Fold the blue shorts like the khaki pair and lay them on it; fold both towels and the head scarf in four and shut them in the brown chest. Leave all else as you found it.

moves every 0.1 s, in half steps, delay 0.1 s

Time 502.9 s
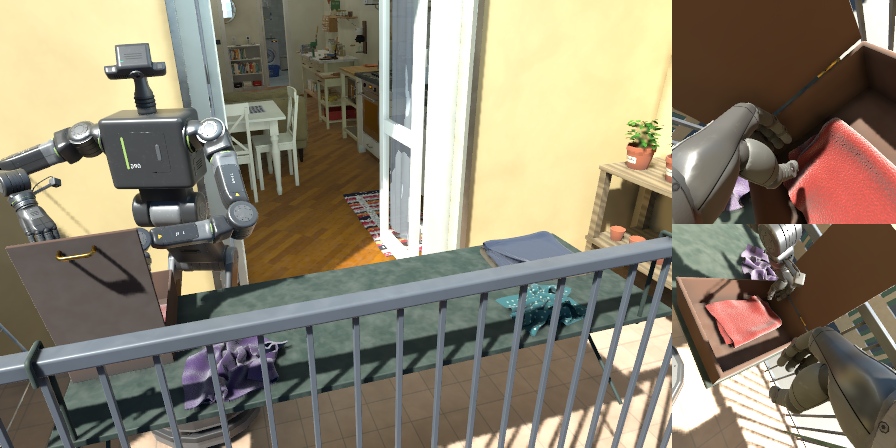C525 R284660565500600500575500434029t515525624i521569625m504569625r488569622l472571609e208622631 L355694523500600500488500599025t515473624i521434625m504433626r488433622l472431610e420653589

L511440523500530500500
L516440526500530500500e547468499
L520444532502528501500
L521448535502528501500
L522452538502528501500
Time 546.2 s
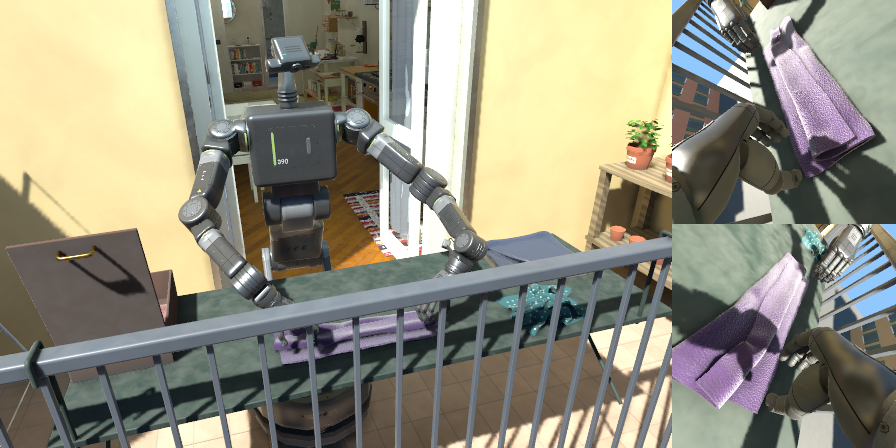C525 R463707510503599487598500521049t515515624i521579625m504579625r488579622l473581609e394640568 L559707531503599488596500527049t515485625i521421626m504421626r487421622l473419609e567641613

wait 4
R498496504
hold
hold
hold
R497504501 L498502499
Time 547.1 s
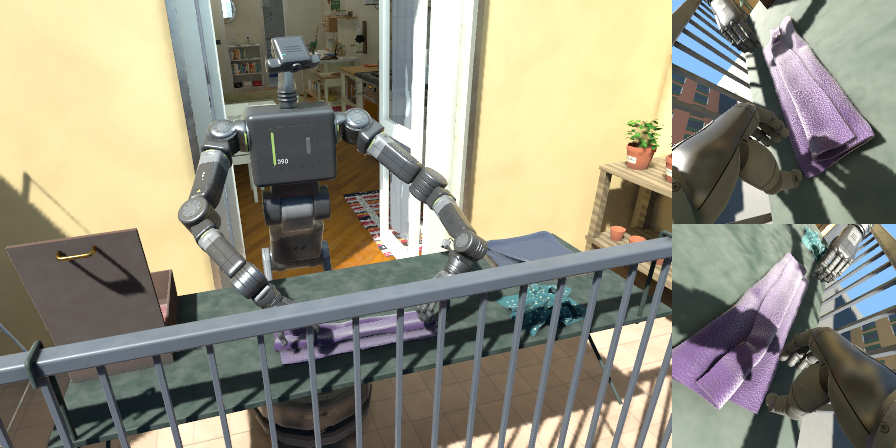C525 R463707510502599487598500521049t515515624i521579625m504579625r488579622l473581609e394640568 L559707531503599488596500528049t515485625i521421626m504421626r487421622l473419609e567641613

R497510501503500499500 L496510498
R496518498 L493518496502500501500
R497524496 L491522496
R496526496502500501500 L491524496502500501500
R497526496 L493524496
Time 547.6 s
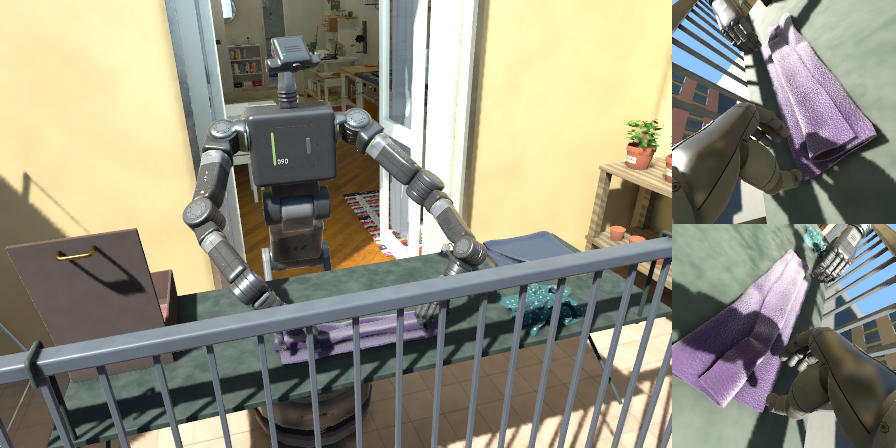C525 R462713509503599489598500521049t515515624i521579625m504579625r488579622l473581609e399642568 L558712530503599489596500528049t515485625i521421626m504421626r487421622l473419609e563642609

R497520496 L495520497
R497514501 L495512497
R497506501500500500500 L496506500
hold
hold
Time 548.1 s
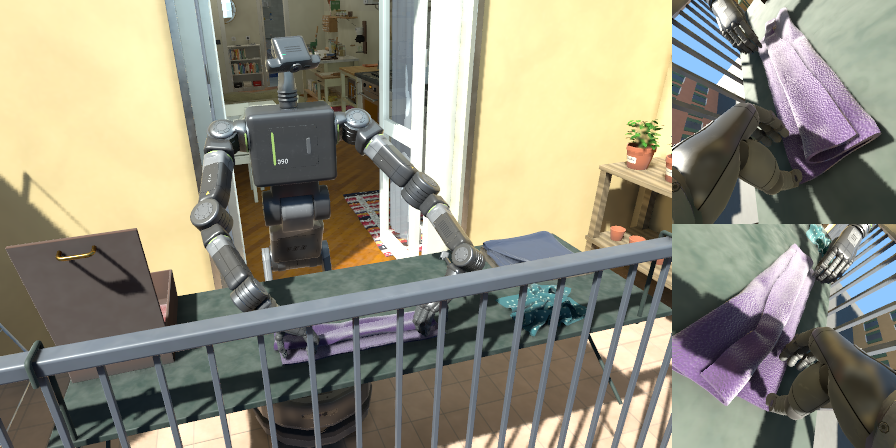C525 R462716509502599490598500521049t515515624i521579625m504579625r488579622l473581609e403642569 L557716529502599489596501527049t515485625i521421626m504421626r487421622l473419609e560642606

hold
hold
L497496501502500501500
R498498504 L497498501
R498502504 L497500501
R497504501 L496504503
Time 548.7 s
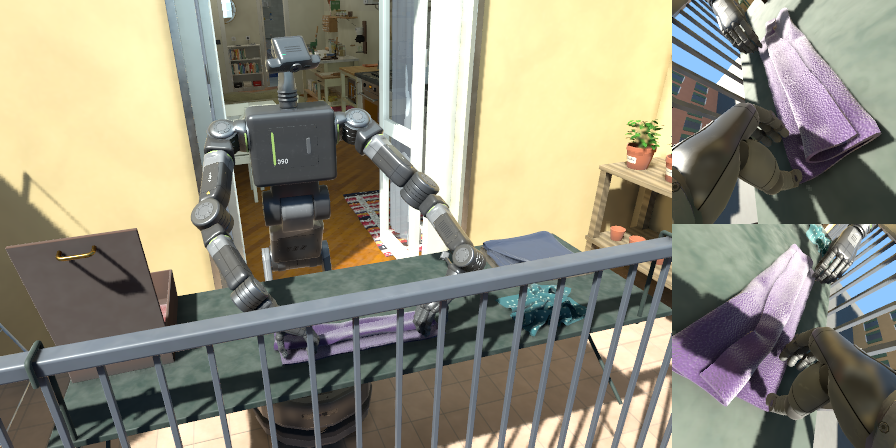C525 R462716509502599490598500521049t515515624i521579625m504579625r488579622l473581609e403642569 L557716529502600490596501528049t515485625i521421626m504421626r487421622l473419609e559642605

R499504502 L496504503
R499504502 L497504501
R499504502 L499504502
R499504502 L499504502
R499504502 L499504502
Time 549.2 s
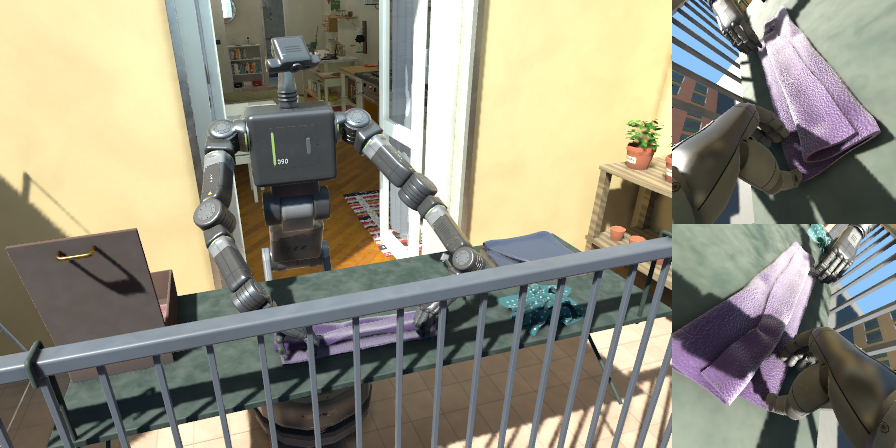C525 R462718509502599490598500521049t515515624i521579625m504579625r488579622l473581609e405643569 L557718529502600490596501527049t515485625i521421626m504421626r487421622l473419609e557642604

R499504502 L497504501
R497504501 L497504501
R497504501 L497504501
R497506501
hold
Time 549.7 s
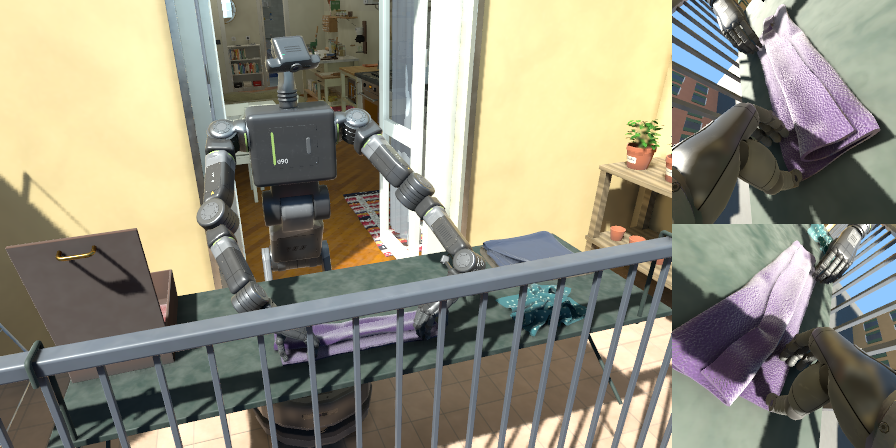C525 R462719508503599490598500521049t515515624i521579625m504579625r488579622l473581609e408643569 L557719528502599490596501527049t515485625i521422625m504422626r487421622l473419609e554641601

L498504504
hold
Ri500500501 Lm500499500
Rt499500501
Rt499503500i500497500m500498500r500497500l500497500 Lt500496500i500502500m500503500r500503500l500503500
R499504502t500505500i500495500m500496500r500495500l500495500 L496504503t500494500i500505500m500505500r500505500l500506500
R501504503t500505500i500494500m500496500 L495504502m500505500r500505500
R503504504t500505500m500496500r500495500l500495500 L493504501t500495500i500505500m500505500r500505500l500506500
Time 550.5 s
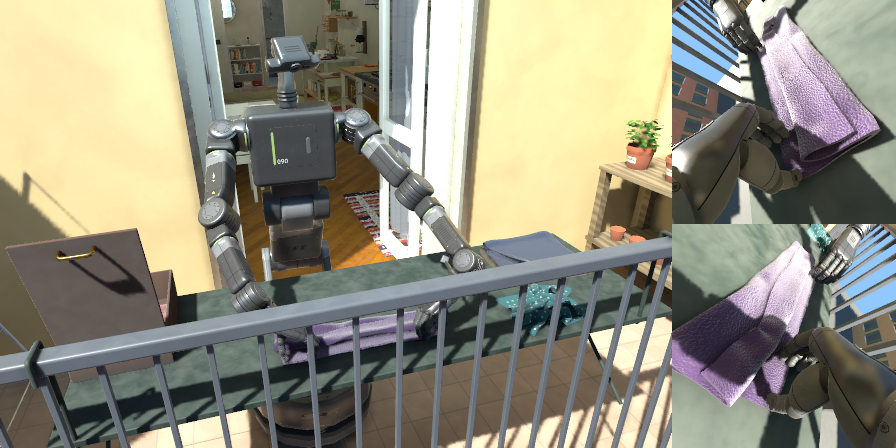C525 R463719508503599490598499521044t515517624i521576625m504576625r488576622l473577609e408642569 L557719528501599490596501527043t515482625i521424625m504425625r487424622l472423609e554641601

R503504504t500504500i500495500m500496500r500495500l500495500 L493504501t500495500i500505500m500505500r500505500l500506500
R503506504t500504500i500494500m500496500r500495500l500495500 L492506503i500505500m500505500r500505500
R503504504t500504500i500495500m500496500r500495500l500495500 L492506503t500495500i500505500m500505500r500505500l500505500
R503504504t500504500i500495500m500496500r500495500l500495500 L494504504t500495500i500504500m500505500r500505500l500505500
R503506504t500505500i500494500m500496500r500495500l500495500 L495504502t500494500i500504500m500505500r500505500l500505500
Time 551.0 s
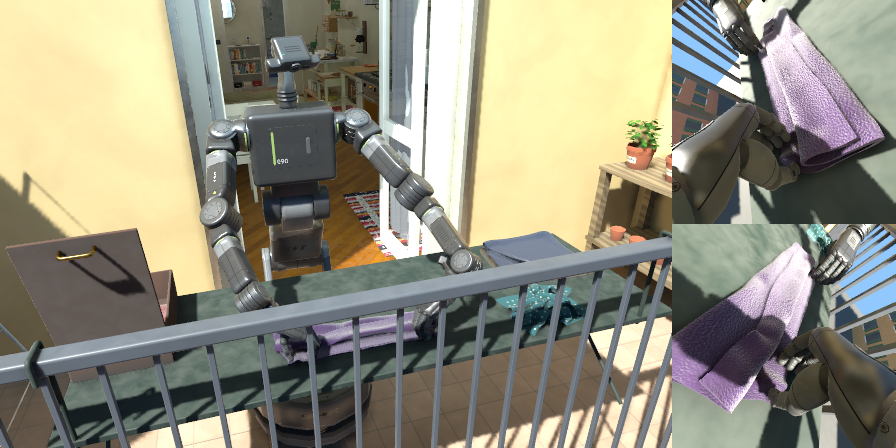C525 R465719509503599490598499521033t515522624i521569626m504570625r488569622l473570609e409642569 L555719528501599490596501527030t515476625i521431625m504432625r487432622l472431609e554642602

R503506504t500505500m500496500r500495500l500495500 L495506502t500494500i500504500m500505500r500505500l500505500
R503504504t500505500i500495500m500496500r500495500l500495500 L493506501t501494500i500504500m500505500r500505500l500505500
R503504504t501505500i500494500m500496501r500495500l500495500 L492504503t501494500i500504501m500505500r500505500l500505500
R503506504t501505500m500496500r500495500l500495500 L492504503t501494500i500504501m500505500r500505500l500505500
R503506504t500505500i500494500m500495500r500495500l500495500 L495506502t500494500i500504501m500505500r500505500l500505500
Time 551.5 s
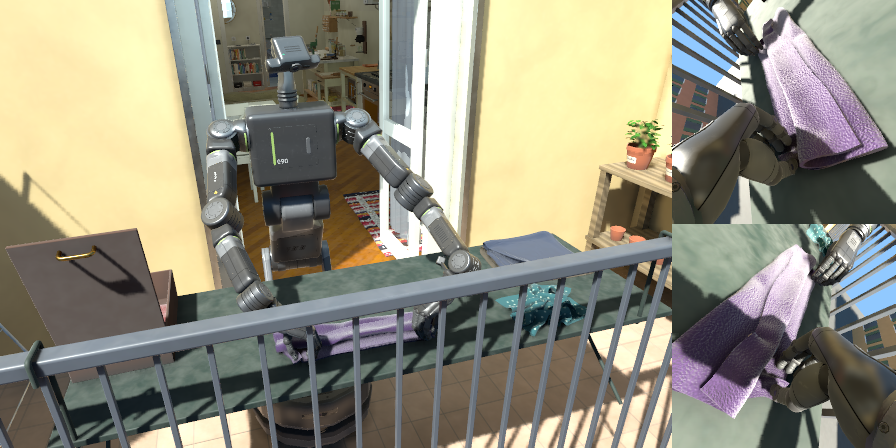C525 R466719509503599490598499521020t515529625i521562626m504564625r488561622l472562609e411642569 L553719527502599490596501527014t515468625i521438625m504440625r487439622l472439609e555642602

R502504505t500505500i500494500m500495500r500495500l500495500 L495506502t500494500i501505500m500505500r500505500l500505500
R503504504t500506500i500494500m500495500r500495500l500495500 L493506501t500493500i500506500m500506500r500506500l500505500
R503506504t501507499i500494499m500495500r500495500l500495500 L494506504i500507499m500506499r500506500l501505500
Rt501508499i500493499m500495500r500495500l500495500 L494506504t501496498i500507499m500507499r500506500l501505500
Rt501504499i500493499m500495500r500495500l500495500 Lt501496498i500508499m500507499r500506500l500505500
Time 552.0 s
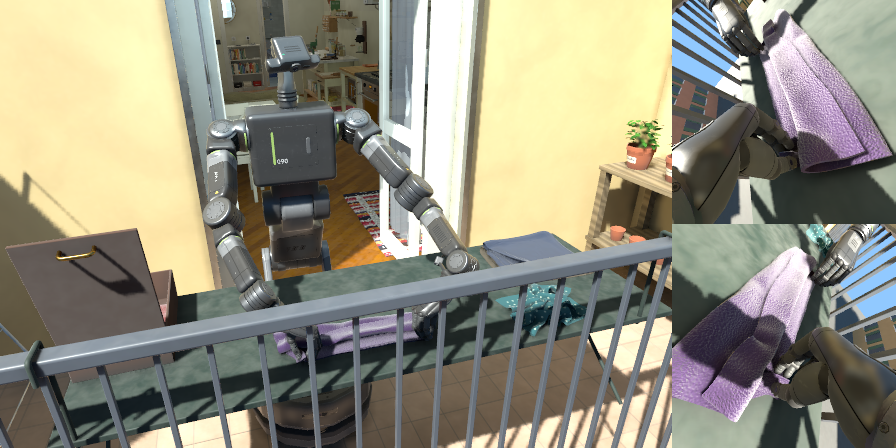C525 R468719509503599490598499521010t514532625i521556626m504557625r488553622l472555609e412642569 L552719527502599490596501528007t514467626i521444626m504445626r487448622l472446609e554643602

R496504503t501503499i500499500m500495500r500495500l501495500 L498506504501500498500i500502499m500507499l500504500
Rm500494500r500496500 Lt501492498i500503499m500502499
Ri500500499m500494499 Lt502480495i499508497m500504497
Rm500494499l500499500 L502504505t503470490i499514495m501507496
R496506503t503514496i500492497m500498498 Lt505464485i499518492m501510495
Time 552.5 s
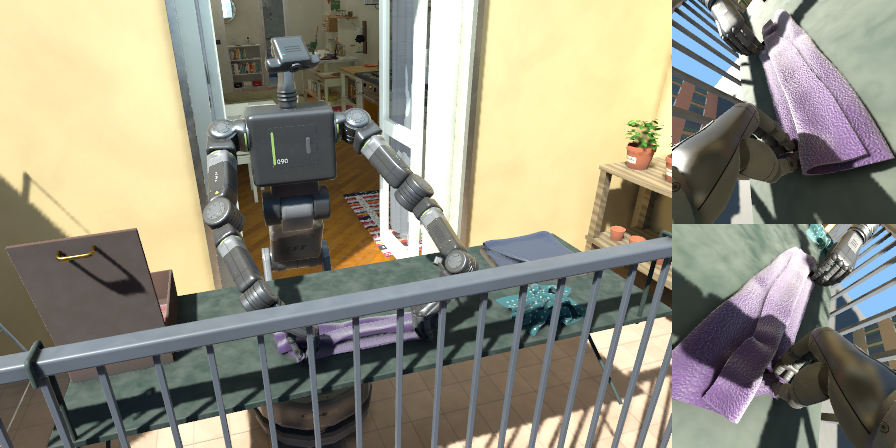C525 R468719509503599490598499521006t513531625i521555626m504550626r488548622l473549609e411642569 L552719527502599490596501528005t514466625i521446626m503447626r487452622l472451609e555643602

Rt504524492i499487496m500496497 L499506506
Rt505532487i499483493m500494496
Lt505469486i492512494
Ri497485493m501492496
Rt505527488i494487494
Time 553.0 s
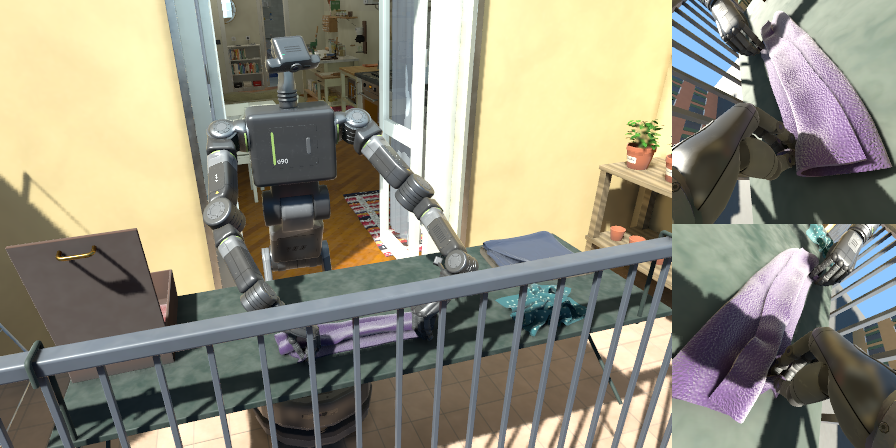C525 R468719509503599490598499521000t514538624i526550625m503551625r488547622l472549609e412642569 L552719527502599490596501528000t512463625i525449625m504446627r487453622l472451609e555643603

Li496515493
Ri498485494
hold
Ri494487494 Li494514494
Rt505527488m501490495
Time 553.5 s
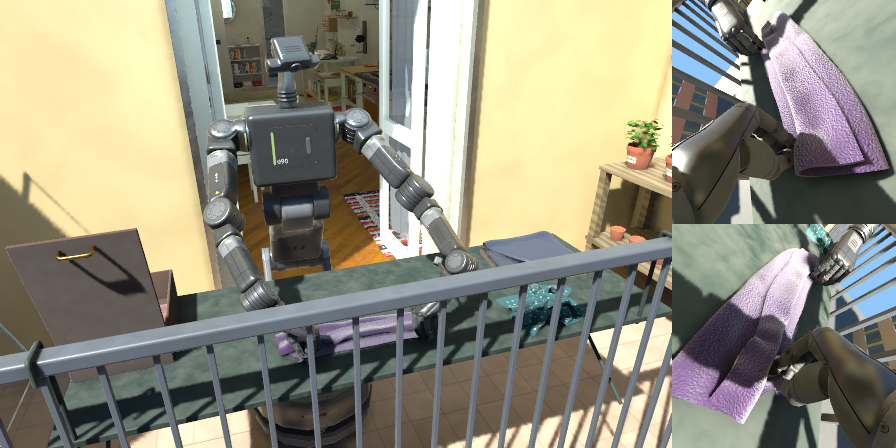C525 R468719509503599490598499521000t513538624i526549625m504551626r488547622l472549609e411642569 L552719527502599490596501528000t513463625i526449625m504446627r487453622l472451609e555643603

hold
Li499516493
hold
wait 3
R496492503500502500500 L500492504
R496476503 L499476506499498497500
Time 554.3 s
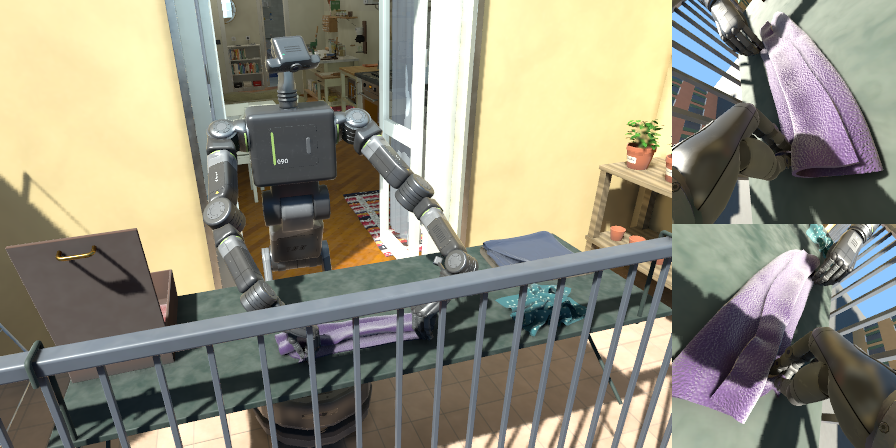C525 R468719509503599490598499521000t513539623i525550625m505552626r488547622l472549609e411642569 L552719527502599490596501528001t508462624i517448625m503446627r487453622l472451609e555643603

R498454504502504501500 L496454509
R502436505500504500500m500490495 L492436512498496499500
R502426505499506502500 L492430512500496500500
R497426505 L494428513501496498500
R498428504500504500500 L493428510500496500500
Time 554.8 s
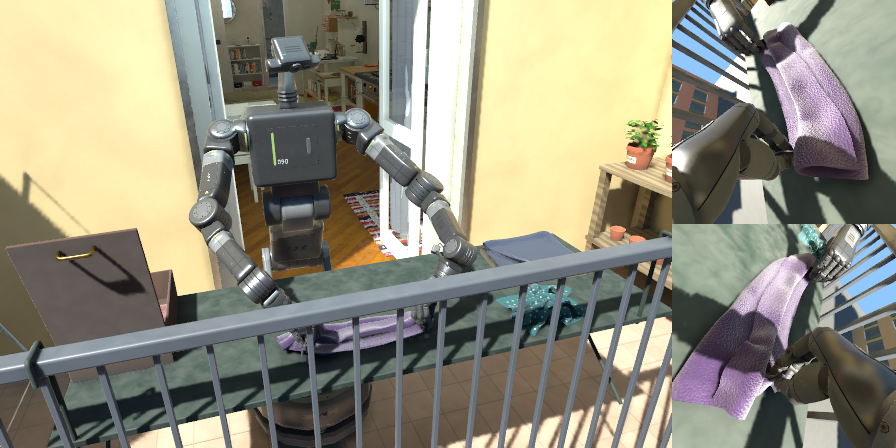C525 R468706510501599490598501517000t513539623i525550625m504552626r488547622l472549609e399640567 L551707529504599490595500530000t508462624i517448625m503446627r487453622l472451609e566642613

R497432505498504499500 L495430511498496499500
R499430506498506499500e465472489 L496430509498494499500
R496430507498506499500 L496428512498494499500
R496430507498504499500 L495428511498496499500e526472515
R496430507498504499500 L495428511498496499500
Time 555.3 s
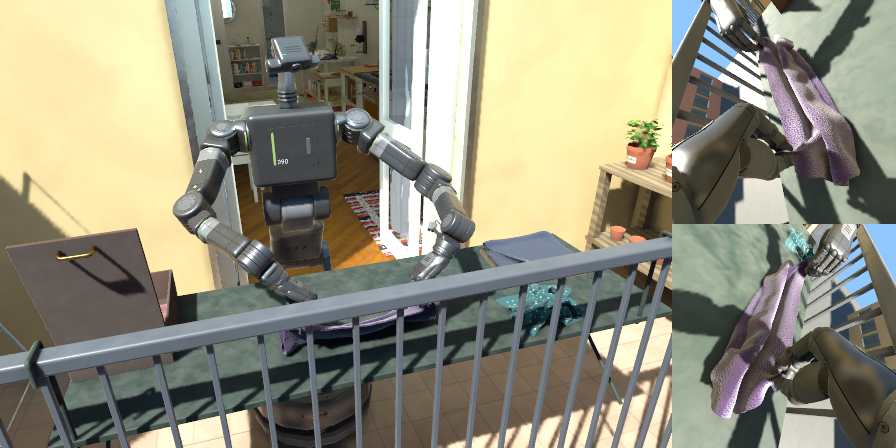C525 R468690511501599488599500513000t513539623i525550625m504552626r488547622l472549609e390634565 L550690531505599489594499534000t508462624i517448625m503446627r487453622l472451609e574637619

R497428505498504499500 L496430509498496499500
R496430507498504499500 L497432510498496499500
R496428507498504499500 L496428509497496501500
R496430507 L496428509498496499500
R496430507497502501500 L496428509498498499500
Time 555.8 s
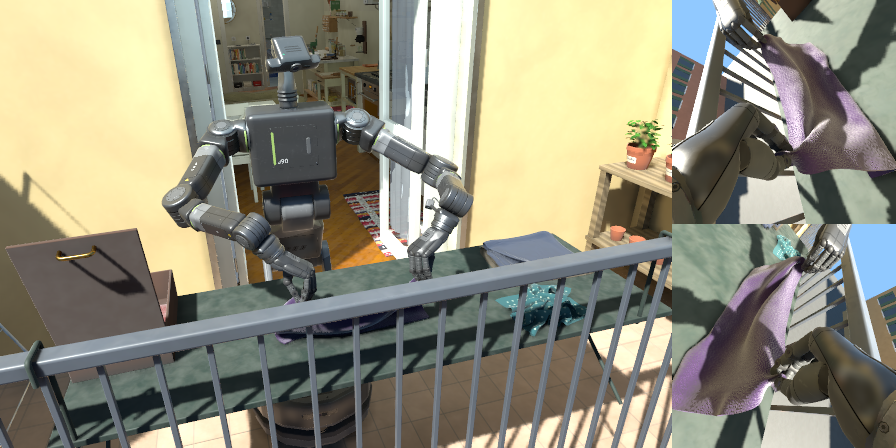C525 R468672512501599487600500510000t513539623i525550625m504552626r488547622l472549609e385627564 L550673533506599487593500537000t508462624i517448625m503446627r487453622l472451609e579631621

R498430508497502501500 L496428507498498499500
R496428507e487464494 L496430507498498499500
R496430507498504499500 L495430506498498499500
R496430507 L496430507498498499500
R498430508498502499500 L496428507498498499500e508470497
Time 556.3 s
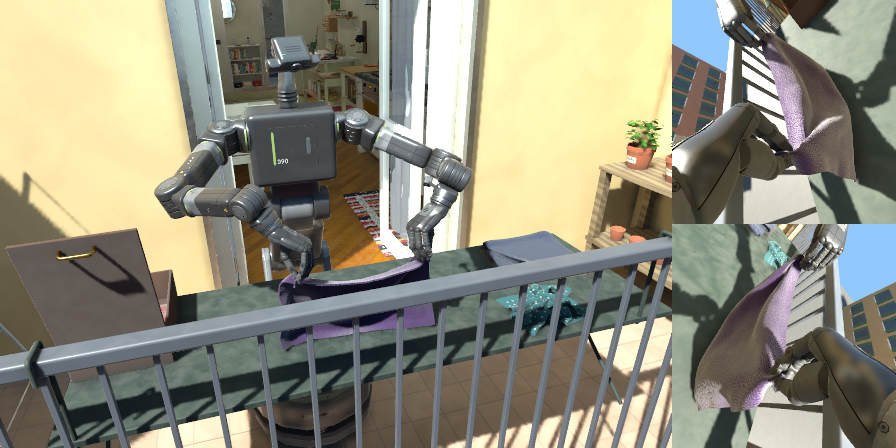C525 R467656513501599484600500507000t513539623i525550625m504552626r488547622l472549609e382619562 L549656534507599485592499539000t508462624i517448625m503446627r487453622l472451609e581625621

R496442507498502499500 L496442507498498499500
R496458507 L496458504498498499500
R496476503 L496478503
L499488502
hold
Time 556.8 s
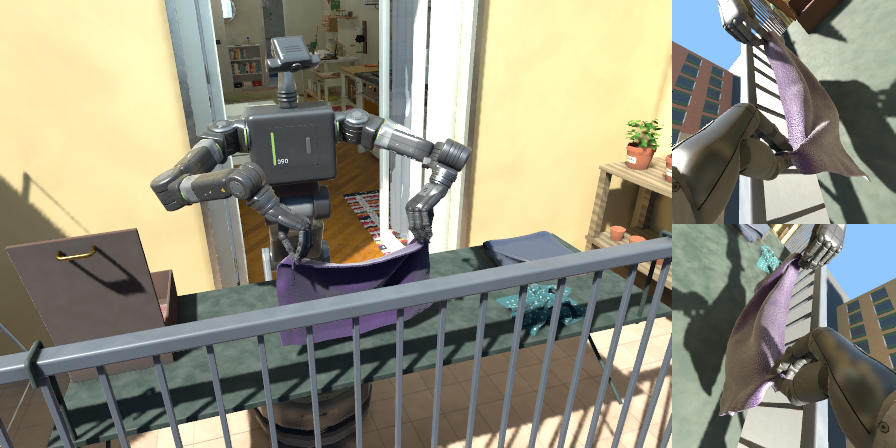C525 R467645514501599484600500506000t513539623i525550625m504552626r488547622l472549609e382615561 L549645535508598484592499540000t508462624i517448625m503446627r487453622l472451609e582621621

hold
hold
hold
hold
hold
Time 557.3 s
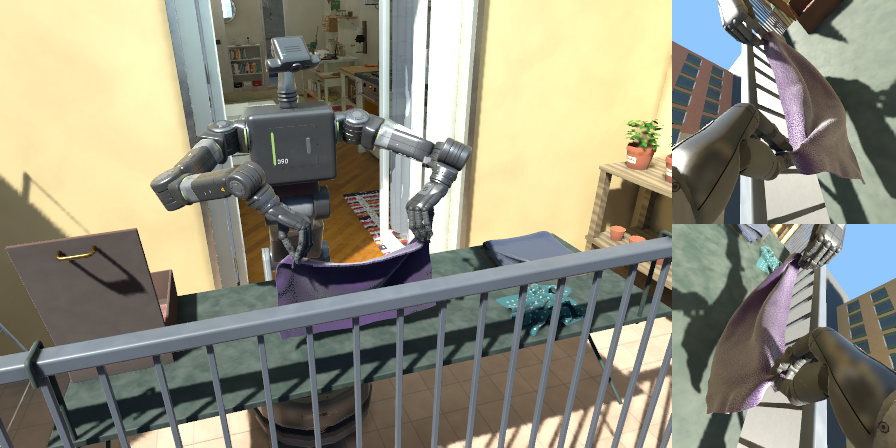C525 R467645514501599484600500506000t513539623i525550625m504552626r488547622l472549609e382615561 L549645535508598484592499540000t508462624i517448625m503446627r487453622l472451609e582621621

hold
hold
hold
hold
L496496503
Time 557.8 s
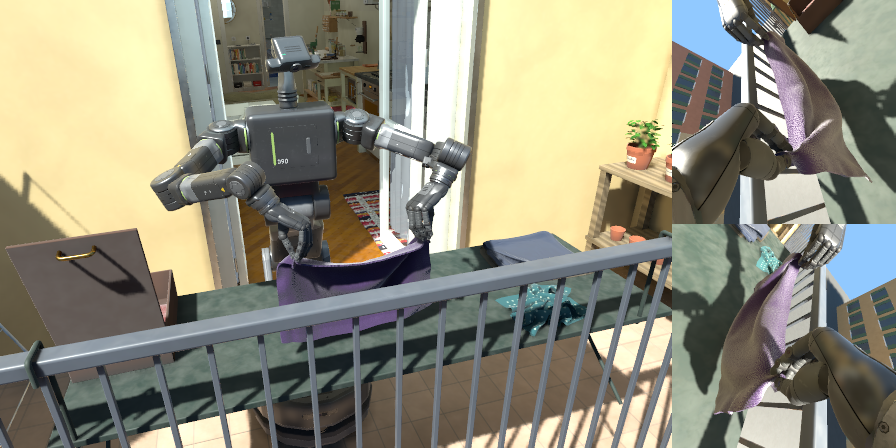C525 R467645514501599484600500506000t513539623i525550625m504552626r488547622l472549609e382615561 L549645535508598484592499540000t508462624i517448625m503446627r487453622l472451609e582621621

hold
hold
hold
hold
hold
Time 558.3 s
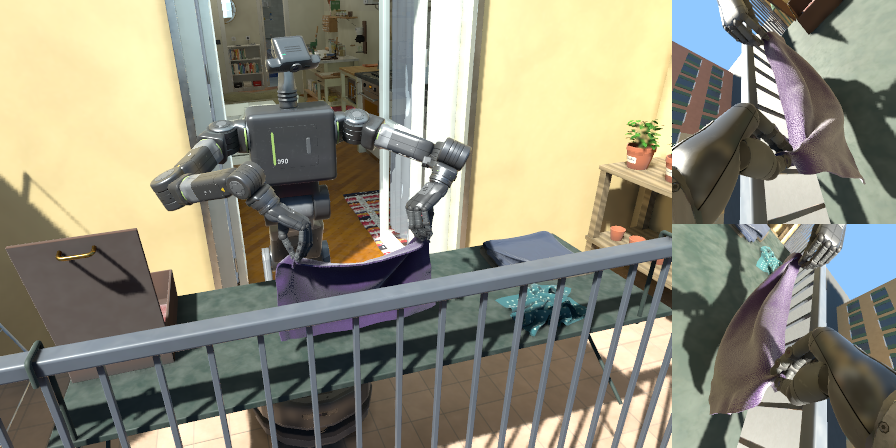C525 R467645514501599484600500506000t513539623i525550625m504552626r488547622l472549609e382615561 L549645535508598484592499540000t508462624i517448625m503446627r487453622l472451609e582621621

hold
hold
hold
hold
hold
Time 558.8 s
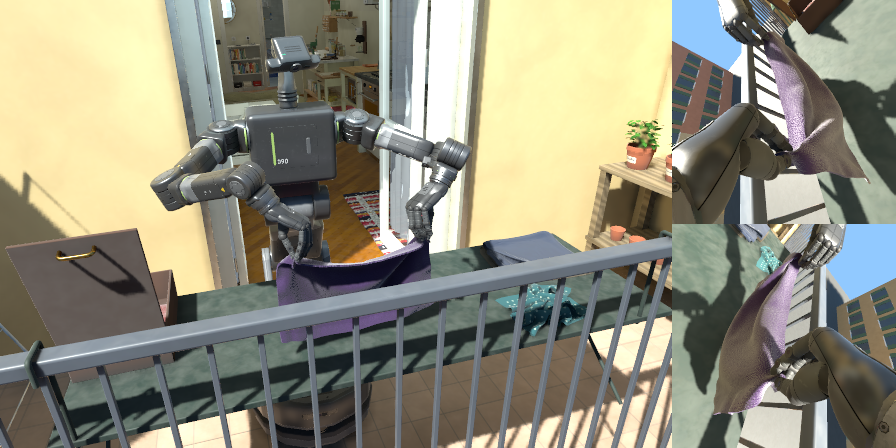C525 R467645514501599484600500506000t513539623i525550625m504552626r488547622l472549609e382615561 L549645535508598484592499540000t508462624i517448625m503446627r487453622l472451609e582621621

hold
hold
hold
hold
hold
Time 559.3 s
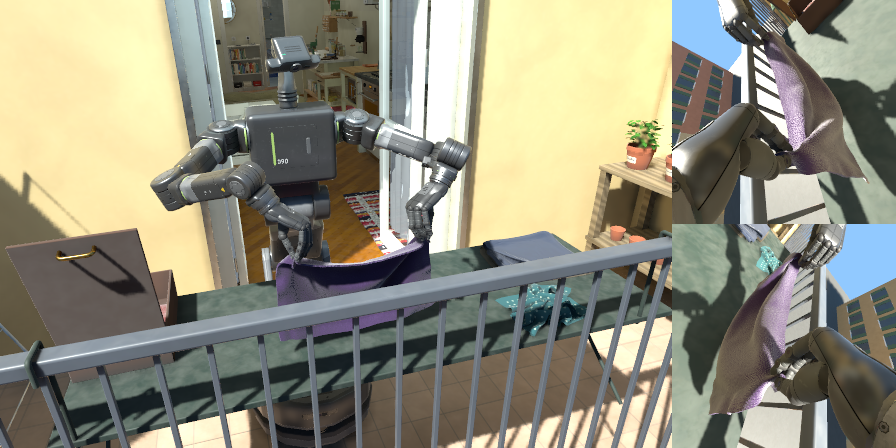C525 R467645514501599484600500506000t513539623i525550625m504552626r488547622l472549609e382615561 L549645535508598484592499540000t508462624i517448625m503446627r487453622l472451609e582621621

hold
hold
hold
hold
hold
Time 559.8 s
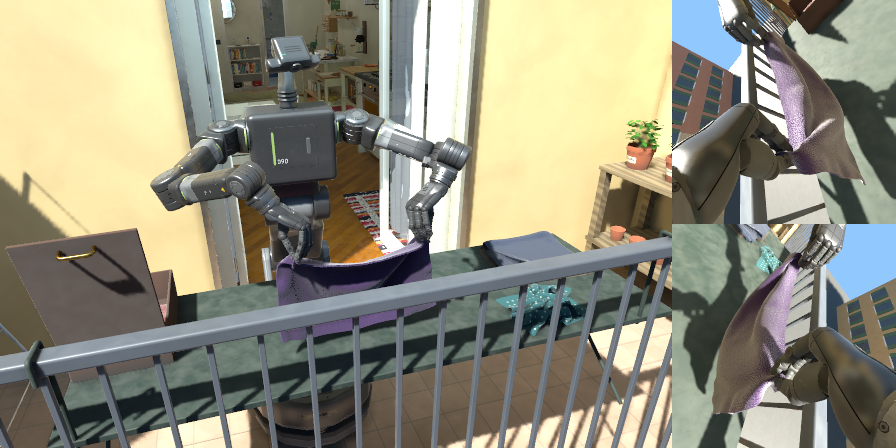C525 R467645514501599484600500506000t513539623i525550625m504552626r488547622l472549609e382615561 L549645535508598484592499540000t508462624i517448625m503446627r487453622l472451609e582621621

hold
hold
hold
hold
hold
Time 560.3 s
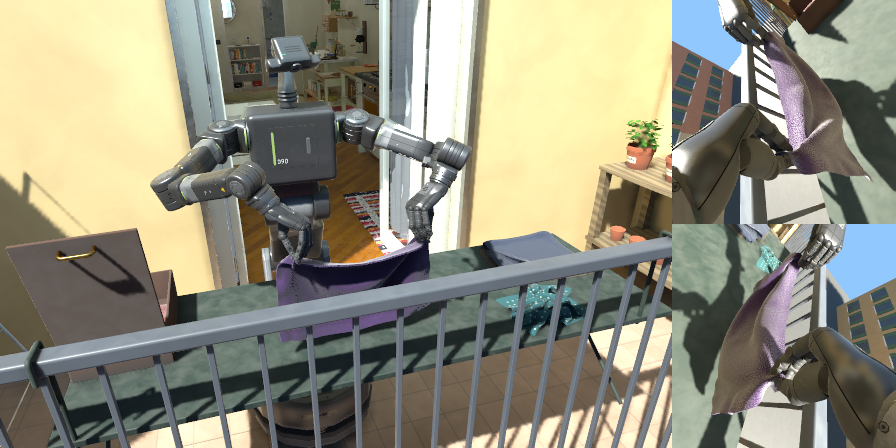C525 R467645514501599484600500506000t513539623i525550625m504552626r488547622l472549609e382615561 L549645535508598484592499540000t508462624i517448625m503446627r487453622l472451609e582621621

hold
hold
hold
hold
hold
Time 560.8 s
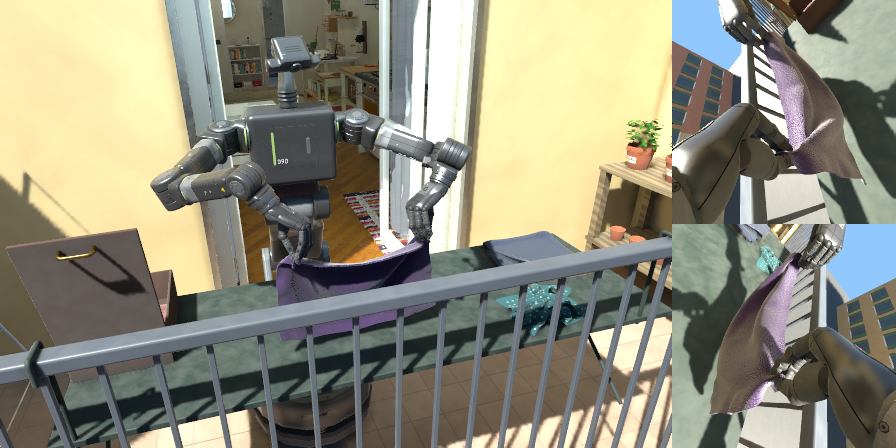C525 R467645514501599484600500506000t513539623i525550625m504552626r488547622l472549609e382615561 L549645535508598484592499540000t508462624i517448625m503446627r487453622l472451609e582621621

hold
hold
hold
hold
hold
hold
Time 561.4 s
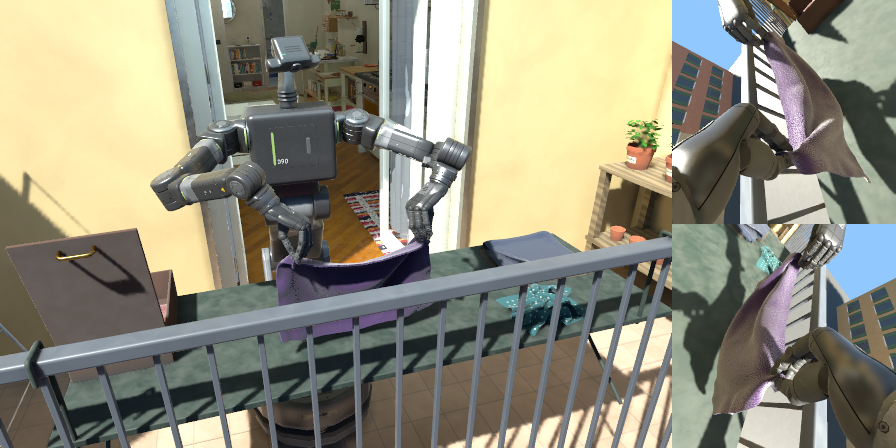C525 R467645514501599484600500506000t513539623i525550625m504552626r488547622l472549609e382615561 L549645535508598484592499540000t508462624i517448625m503446627r487453622l472451609e582621621

hold
hold
hold
hold
hold
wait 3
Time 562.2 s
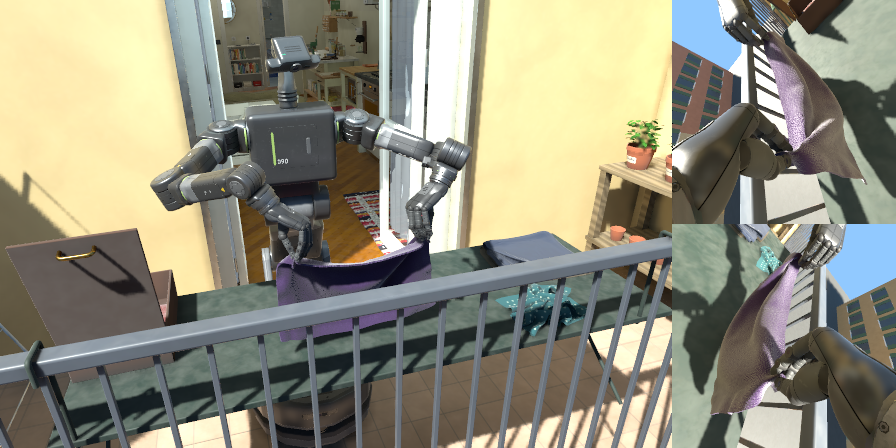C525 R467645514501599484600500506000t513539623i525550625m504552626r488547622l472549609e382615561 L549645535508598484592499540000t508462624i517448625m503446627r487453622l472451609e582621621

hold
hold
hold
hold
hold
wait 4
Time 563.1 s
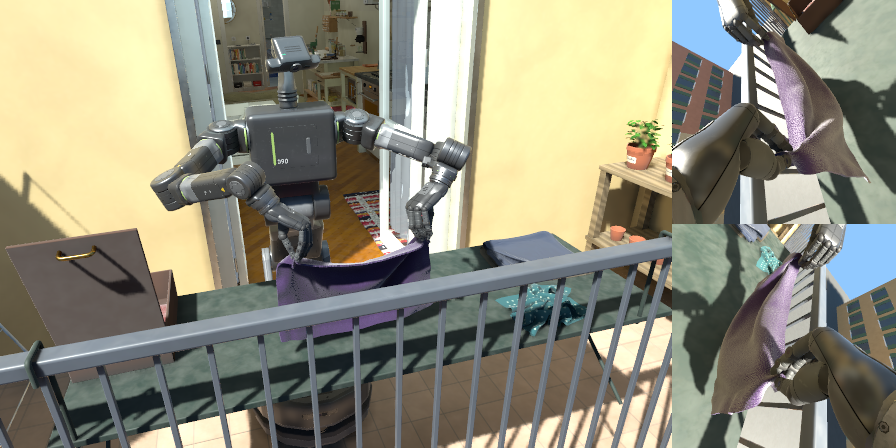C525 R467645514501599484600500506000t513539623i525550625m504552626r488547622l472549609e382615561 L549645535508598484592499540000t508462624i517448625m503446627r487453622l472451609e582621621

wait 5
R498504504 L497504501
R498512504 L497510501
R496522504 L498520504502500501500
R496526504 L497524505504500502500
R496528507502500501500 L496526507504498502500
R497528510 L496526509
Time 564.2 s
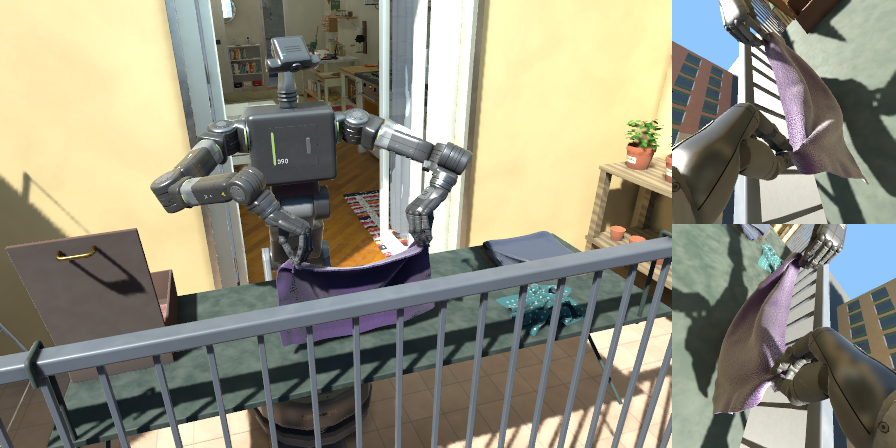C525 R467650515501599484600500506000t513539623i525550625m504552626r488547622l472549609e381618562 L549650536507599486592500540000t508462624i517448625m503446627r487453622l472451609e582624622

R496528512503498499500 L497526510502500501500
R495526515 L496526513502500501500
R494524517 L494524517
R494522521 L492522521
R492518525 L492518525
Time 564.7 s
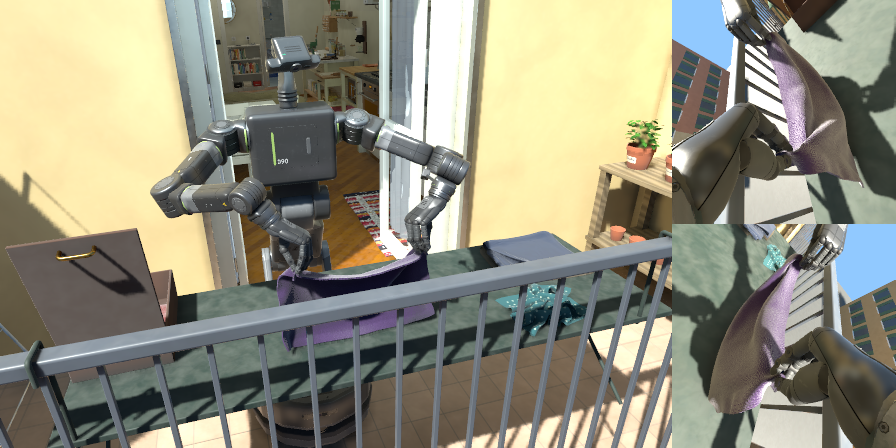C525 R467657518501599485600500507000t513539623i525550625m504552626r488547622l472549609e379622564 L548657538506599487591500541000t508462624i517448625m503446627r487453622l472451609e583626625

R491516527 L491514527
R491512522 L493510523
R494508517e489500504 L494508517
R496504509 L496502509
hold
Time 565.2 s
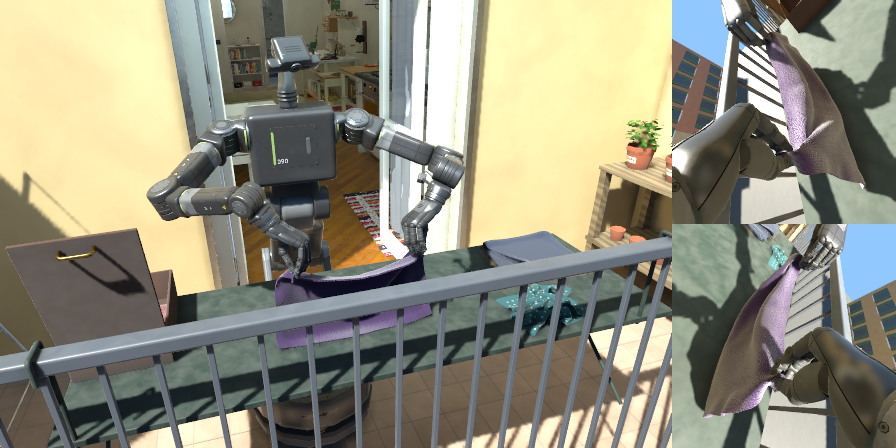C525 R465661523501599485600500507000t513539623i525550625m504552626r488547622l472549609e376624565 L547660543506599487591500541000t508462624i517448625m503446627r487453622l472451609e585627630

hold
hold
hold
hold
B494500500
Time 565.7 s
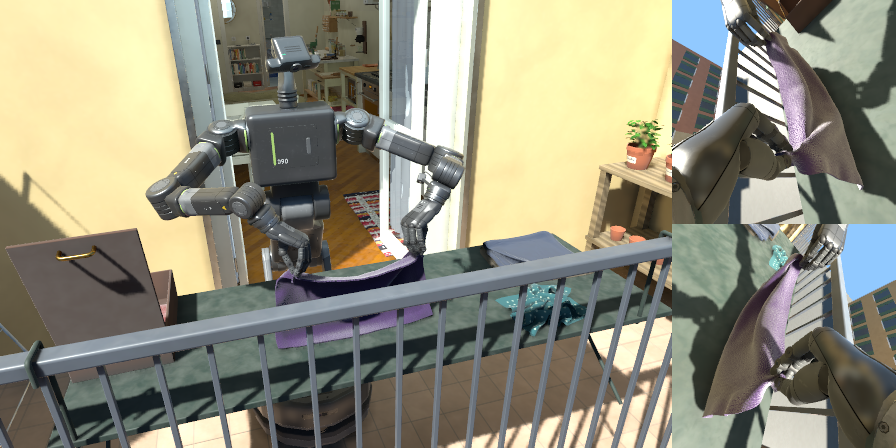C525 R465661523501599485600500507000t513539623i525550625m504552626r488547622l472549609e376623565 L547660543506599487591500541000t508462624i517448625m503446627r487453622l472451609e584627630

B480499500
L497496505500500500500 B464498500
B453497500
B450496499
L497496505 B455497499
